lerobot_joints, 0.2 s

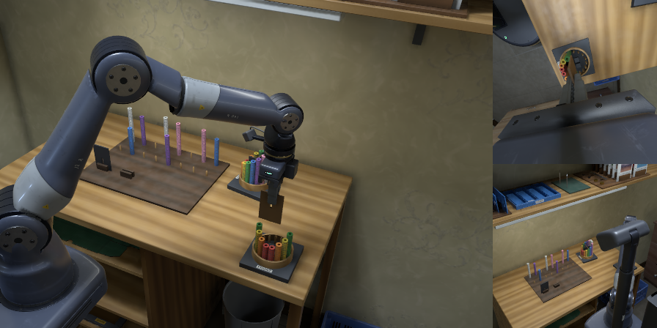R joints 50 41 64 1 75 41, 407 -406 188, 0 1 -100, 100 -2 0, 3. Torso joints 484. Base. Camera -399 -630 831, 78 29 -55, 38 -93 5
{"j1.pos": 49.7, "j2.pos": 41.5, "j3.pos": 64.2, "j4.pos": 0.5, "j5.pos": 74.5, "j6.pos": 41.2, "grip.pos": 3, "t1.pos": 484.1, "forward.pos": 0.0, "left.pos": 0.0, "turn_left.pos": 0.0}

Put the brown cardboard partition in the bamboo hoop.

{"j1.pos": 50.9, "j2.pos": 43.1, "j3.pos": 62.2, "j4.pos": 0.3, "j5.pos": 74.8, "j6.pos": 40.0, "grip.pos": 0, "t1.pos": 484.1, "forward.pos": 0.0, "left.pos": 0.2, "turn_left.pos": 0.0}
